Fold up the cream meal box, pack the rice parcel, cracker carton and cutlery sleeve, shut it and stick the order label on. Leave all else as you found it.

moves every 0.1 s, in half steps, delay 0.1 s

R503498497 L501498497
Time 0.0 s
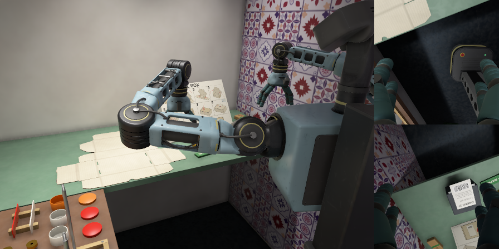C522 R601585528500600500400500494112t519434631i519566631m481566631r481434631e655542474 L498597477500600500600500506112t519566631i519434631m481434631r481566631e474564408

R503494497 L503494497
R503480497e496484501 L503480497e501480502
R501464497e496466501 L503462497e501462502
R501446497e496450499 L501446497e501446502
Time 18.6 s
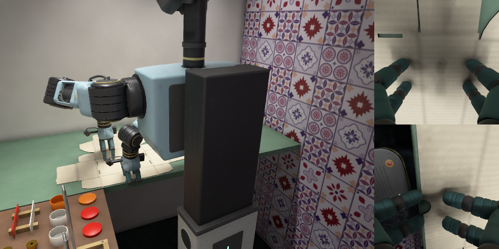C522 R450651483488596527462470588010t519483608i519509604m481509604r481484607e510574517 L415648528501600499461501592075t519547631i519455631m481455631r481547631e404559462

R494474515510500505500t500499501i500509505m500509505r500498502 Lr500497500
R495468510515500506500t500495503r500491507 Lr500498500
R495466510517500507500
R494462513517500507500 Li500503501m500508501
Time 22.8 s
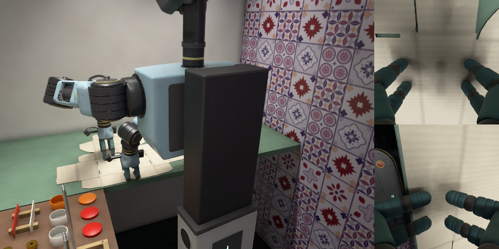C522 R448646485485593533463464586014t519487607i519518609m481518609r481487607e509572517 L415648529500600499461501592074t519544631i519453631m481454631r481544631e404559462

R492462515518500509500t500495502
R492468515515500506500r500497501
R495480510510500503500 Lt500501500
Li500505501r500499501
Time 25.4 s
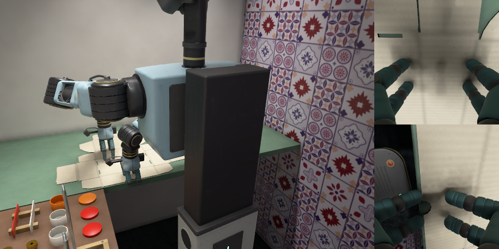C522 R450652481489597523461474588022t519477610i519514607m481514607r481476610e510575517 L415648528501600499461501592074t519547631i519456631m481457631r481547631e404559462

R491488522510502503500t500516490i500488491m500488491r500521486 Lm500490501r500498500
R489478525512502504500t500514491i500494496m500494496r500519487 Lt500500499i500503501m500489500r500497500
R493472517510500505500t500498503i500512508m500512508r500498503 Li500502501
R495468510513500506500r500490508 Lm500490500
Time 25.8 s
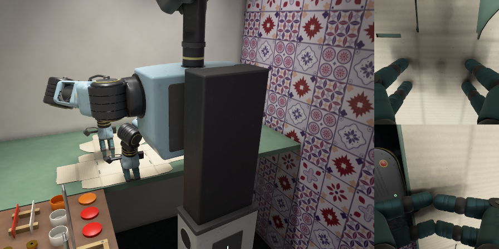C522 R448649485487595530462468587002t519488606i519506602m481507602r481491602e509573517 L415648529501600499461502592074t519544631i519453631m481454631r481544631e404559462

R495466510515500508500t500494503
R494464513518500509500e487474498
R494464515520500508500 Lt500504501i500506501r500501501
R496474512i500501500m500501500
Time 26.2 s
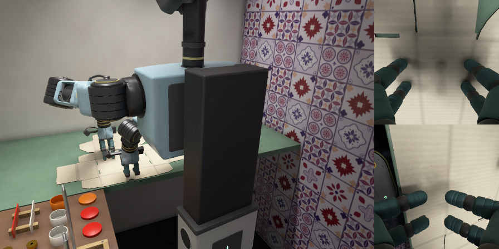C522 R447642487482590539464457583019t519482609i519518609m481518609r481483609e508569518 L415648529501600499461502592074t519544631i519453631m481454631r481544631e404559462

hold
Lt500504500r500501500
Lt500504500i500506500r500502500
Lt500505500m500491499
R501502497
R506514485492500496500
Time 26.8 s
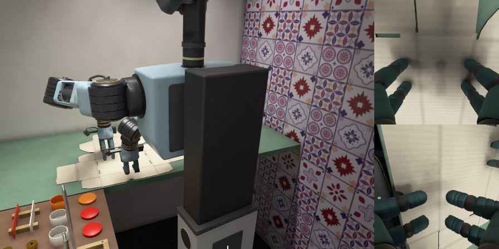C522 R447640488482589542465454582020t519482609i519518609m481518609r481482609e507568517 L415648529501600499461501592074t519545631i519454631m481455631r481545631e404559462

R512526473482500491500
R516534465475500489500 Lm500490500r500502500
R518536464475500489500 Lt500505500
R513542475480500492500
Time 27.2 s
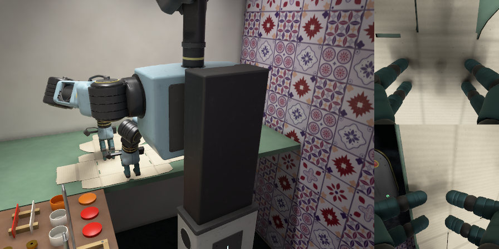C522 R450645482486594533463465586020t519482609i519518609m481518609r481482609e508572517 L415648529501600499461501592074t519545631i519454631m481455631r481545631e404559462

R506546487485500492500
R500538500490500497500 Lm500489500
R499526504 Li500505501
R498514507 Lt500506499
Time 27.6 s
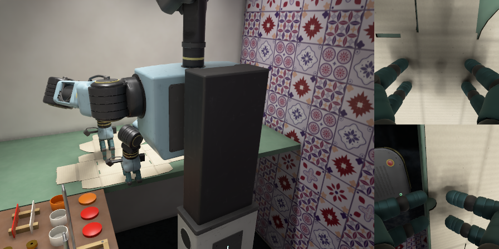C522 R451652480490596525462473588020t519482609i519518609m481518609r481482609e510576516 L415648529501600499461501592074t519545631i519455631m481455631r481545631e404559462

R497508510 Lr500503500
R492502520e499492504
R487502530 Lm500488500
R487502530
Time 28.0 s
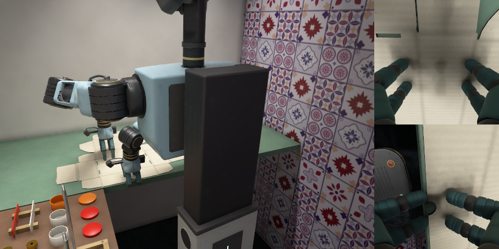C522 R450653481489597524461474588022t519480609i519518609m481518609r481480609e510575517 L415648528501600499461501592074t519546631i519455631m481455631r481546631e404559462

hold
R491502522t500505499r500506499
R491500522504502501500t500507498r500507498 Lt500503500i500502501r500500501
R491496522507502502500t500509498r500509498 Lm500491499r500499500
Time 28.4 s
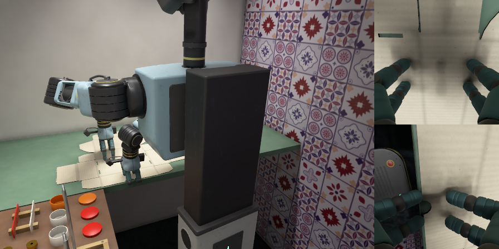C522 R450652482489597523461474588026t519476611i519518609m481518609r481476611e510575517 L415648528501600498461502592074t519547631i519457631m481453631r481548631e404559462

R490490520510502503500t500510497r500510497 Lt500502500i500501501
R491480522510502505500t500512495r500512495 Lm500492499r500498500
R489472525513502506500t500514494r500514494 Lt500500501i500504502m500498500r500497501
R492470520513500506500t500507496r500508496 Lt500493501i500511501m500512502r500489501
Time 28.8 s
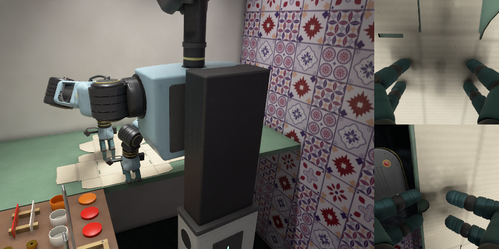C522 R449649484487595530462467587016t519486608i519518609m481518609r481484609e509573517 L415648528500600499461501592074t519546631i519456631m481445631r481546631e404559462

R494468513517500507500t500498501r500499500 L498528501t500489500i500520499m500521501r500483500
R494464513517500507500t500495502r500496502 Lt500488499i500523498m500523500r500482499
R492464515517500507500 Lt500490500i500522499m500520501r500483500
R494474513512500504500 Lt500494500i500515500m500513501r500489500
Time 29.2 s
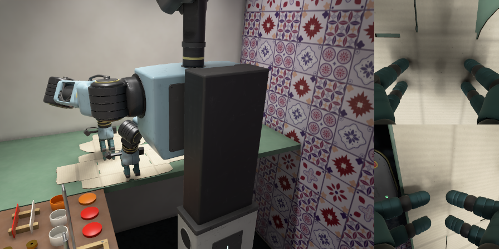C522 R448643487483591538464458583019t519484609i519518609m481518609r481484609e508570518 L415648529500600499461501592067t519543631i519460630m481451631r481543631e404559463

Rt500499500 Lt500497500i500507500m500508501r500493500
Rr500499500 Lt500499500i500504501m500505501r500496501
Li500502501m500503501r500498500
Lt500500501i500500501m500502501r500499500
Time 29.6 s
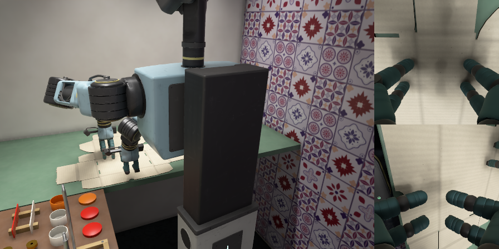C522 R447640488482589542464454582020t519482609i519518609m481518609r481482609e508569518 L415648529500600499461501592065t519544631i519463630m481452631r481544631e404559462

R501504497 Lt500501501i500499502m500500501r500500501
R506514487490500497500e499504498 Li500498501
R512526473482500491500 Lt500502500m500499500r500501500
R516534465475500489500 Li500497501r500501500
R517536463475500489500
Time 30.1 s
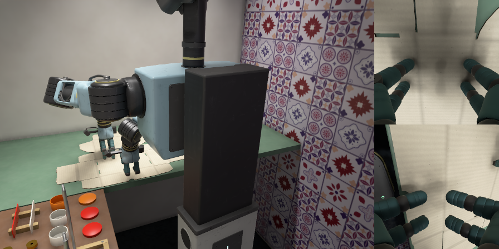C522 R449644483485593534463463585020t519482609i519518609m481518609r481482609e508571517 L415648529500600499461501592065t519544631i519463630m481452631r481544631e404559462

R513542475480500492500 Lm500498501
R505544490485500494500
R500538500490500497500 Lr500502500
R499528503
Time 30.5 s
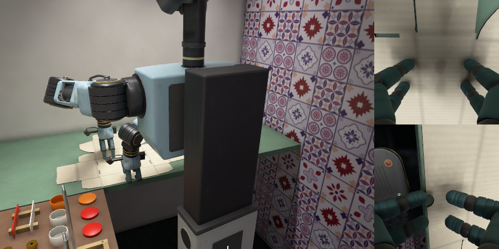C522 R451651480489596525462472588020t519482609i519518609m481518609r481482609e510575516 L415648529500600499461501592065t519544631i519463630m481452631r481544631e404559462

R497514505
R497506510
R492502520 Li500496501
R488502532 Lt500502500
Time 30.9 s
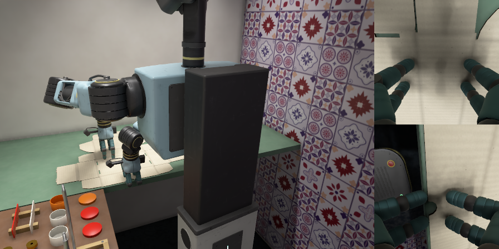C522 R451653480489597524462474589020t519482609i519518609m481518609r481481609e510576516 L415648529500600499461501592065t519544631i519463630m481452631r481544631e404559462

R488502532
hold
R491504524t500506499r500506499
R493500522504502501500t500508498r500508498e496490501
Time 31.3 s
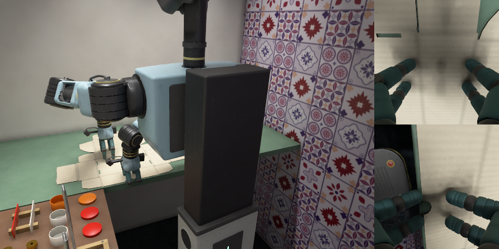C522 R450652482489597523461475588026t519476611i519518609m481518609r481476610e510576517 L415648529501600499461501592065t519546631i519465630m481454631r481546631e404559463

R493496522507502502500t500509497r500510497
R493490522510502503500t500511496r500511496
R491482522512502504500t500512495r500513495
R489472525515502506500t500514494r500515494
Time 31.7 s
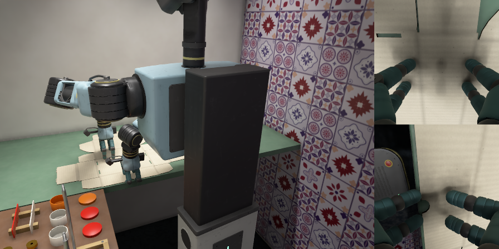C522 R450651482488596526461471588028t519474613i519518609m481518609r481474612e509574517 L415648529501600499461501592065t519546631i519465630m481454631r481546631e404559463

R491468522515500506500t500510495r500511495
R494466513515500508500t500498500r500499500
R494464513517500507500t500495502r500495502
R492464515517500507500t500495502
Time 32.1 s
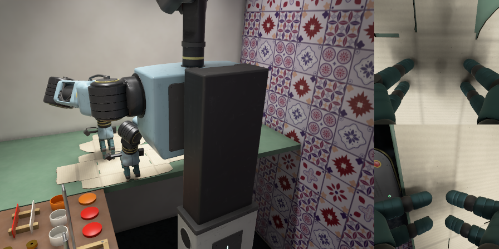C522 R448645486484592535463461585016t519486607i519518609m481518609r481486608e508570518 L415648529500600499461501592065t519543631i519462630m481452631r481544631e404559463

R496476512512500504500
R498488507
hold
hold
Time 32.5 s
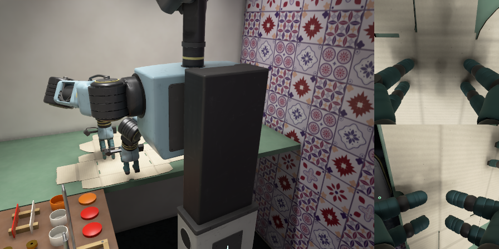C522 R447640488482589542464455582020t519482609i519518609m481518609r481483609e508569518 L415648529500600499461501592065t519544631i519462630m481452631r481544631e404559462

hold
R503510490493500498500
R507520478487500494500
R511526471482500491500e503514497
R513526470480500492500e504514499
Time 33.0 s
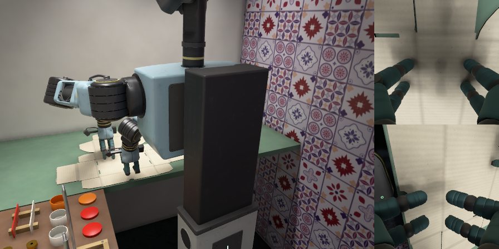C522 R448643485484591538464459584020t519482609i519518609m481518609r481482609e508570517 L415648529500600499461501592065t519544631i519463630m481452631r481544631e404559462

R515528470480500492500
R514530472480500492500
R508534485485500494500
R501538497
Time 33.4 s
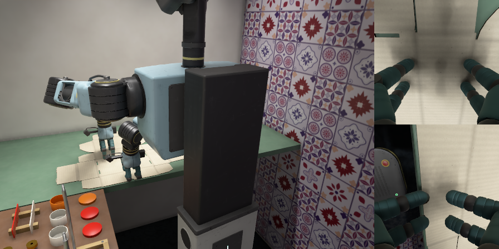C522 R451648480488596527462471588020t519482609i519518609m481518609r481482609e509574517 L415648529500600499461501592065t519544631i519463630m481452631r481544631e404559462

R499530504
R497518505497500499500
R496508508
R497504510
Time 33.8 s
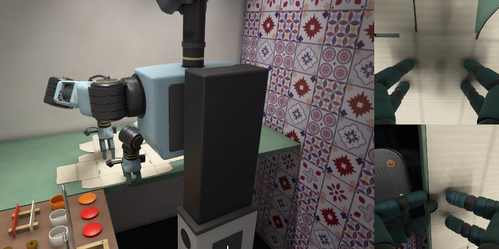C522 R451653480490597524462474589020t519482609i519518609m481518609r481482609e510576516 L415648529500600499461501592065t519544631i519463630m481452631r481544631e404559462

R497502510
R496502512
R494504515
R493504517
